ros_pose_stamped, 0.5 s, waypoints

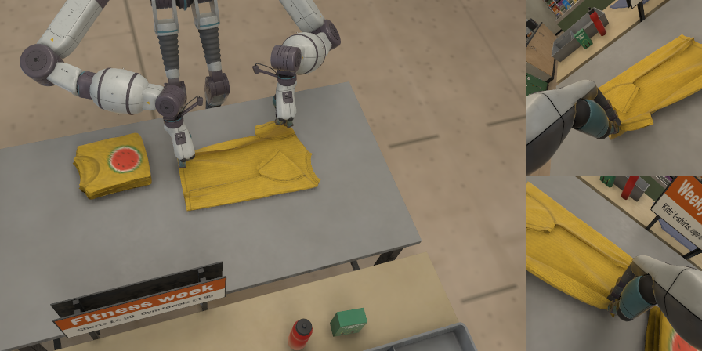R 653 -162 47, -20 0 -98, 98 0 -20, 0, tips 20 45 153, 30 62 155, 5 61 154. L 626 188 127, -20 1 -98, -98 0 20, 0, tips 20 -53 153, 29 -63 154, 3 -62 154. Base. Camera 1715 -312 1795, -46 20 -87, 27 96 7
right_pose: {position: {x: 0.6534, y: -0.1620, z: 0.0468}, orientation: {x: -0.702, y: -0.705, z: 0.070, w: 0.070}}
right_gripper: {position: 0.0000}
right_thumb: {thumb_x: 0.0201, thumb_y: 0.0446, thumb_z: 0.1532}
right_index: {index_x: 0.0297, index_y: 0.0619, index_z: 0.1547}
right_middle: {middle_x: 0.0051, middle_y: 0.0611, middle_z: 0.1536}
left_pose: {position: {x: 0.6258, y: 0.1877, z: 0.1273}, orientation: {x: 0.702, y: -0.704, z: -0.076, w: 0.070}}
left_gripper: {position: 0.0000}
left_thumb: {thumb_x: 0.0196, thumb_y: -0.0533, thumb_z: 0.1533}
left_index: {index_x: 0.0290, index_y: -0.0632, index_z: 0.1540}
left_middle: {middle_x: 0.0031, middle_y: -0.0624, middle_z: 0.1544}
base: {forward: 0.0000, left: 0.0000, turn_left: 0.000}

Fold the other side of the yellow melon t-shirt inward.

right_pose: {position: {x: 0.6616, y: -0.1628, z: 0.0538}, orientation: {x: -0.698, y: -0.701, z: 0.102, w: 0.101}}
right_thumb: {thumb_x: 0.0253, thumb_y: 0.0813, thumb_z: 0.1372}
right_index: {index_x: 0.0283, index_y: 0.0372, index_z: 0.1428}
right_middle: {middle_x: 0.0066, middle_y: 0.0511, middle_z: 0.1482}
left_pose: {position: {x: 0.6643, y: 0.1865, z: 0.1501}, orientation: {x: 0.698, y: -0.701, z: -0.106, w: 0.105}}
left_thumb: {thumb_x: 0.0263, thumb_y: -0.0894, thumb_z: 0.1355}
left_index: {index_x: 0.0288, index_y: -0.0416, index_z: 0.1433}
left_middle: {middle_x: 0.0066, middle_y: -0.0503, middle_z: 0.1473}
